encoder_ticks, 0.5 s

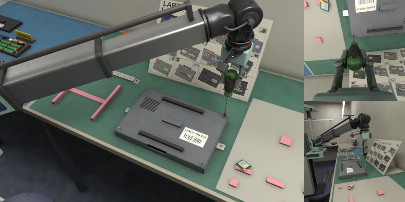R joints 53 102 237 237 0 -102 -49, 596 -735 206, 0 0 -100, 8 100 0, 31. Torso joints 577. Base. Camera -59 -847 820, 58 35 -74, 46 -88 -6
2656,3206,237,237,2047,891,1492,31,577,0,0,2048

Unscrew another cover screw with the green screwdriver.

2657,3206,240,240,2046,890,2401,22,577,0,0,2048
